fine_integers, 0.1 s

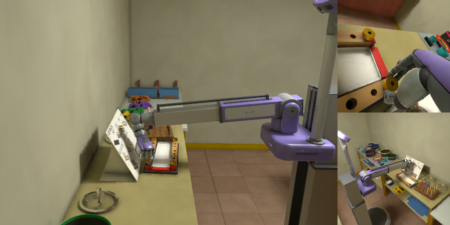R 778 43 903, 0 0 -100, -54 84 0, 26, tips 15 26 122, 24 67 123, 7 67 123, -9 32 78, -18 32 70. Base. Camera 713 1623 1659, -2 -96 -29, -100 2 2
77768,4290,90266,-8917,30117,59,2625,1488,2568,12215,2411,6690,12301,661,6696,12298,-853,3166,7815,-1849,3198,7043,0,0,0

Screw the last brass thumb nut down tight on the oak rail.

77758,4323,90257,-8917,30122,66,1011,1583,3623,11850,2310,6288,12212,612,6294,12104,-853,3066,7415,-1699,3148,6693,-8,3,1
